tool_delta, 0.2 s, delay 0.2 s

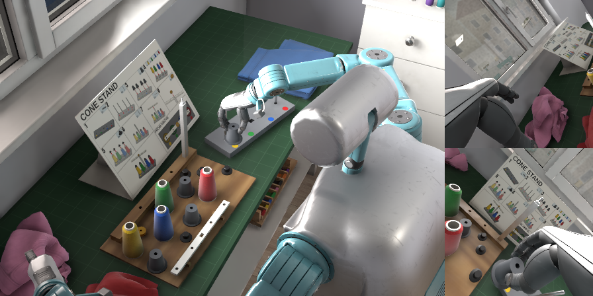R 35 1138 1288, -1 100 0, -89 -1 46, 25, tips 15 25 124, 24 65 125, 6 66 125. L -348 1037 690, -19 93 31, 53 36 -77, 96, tips 15 12 123, 21 -106 124, 4 -106 125. Base. Camera 2034, 0 69 73, 100 0 0

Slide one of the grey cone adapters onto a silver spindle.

R403513462501500523486t501519495i498491497m500491496 L500500500
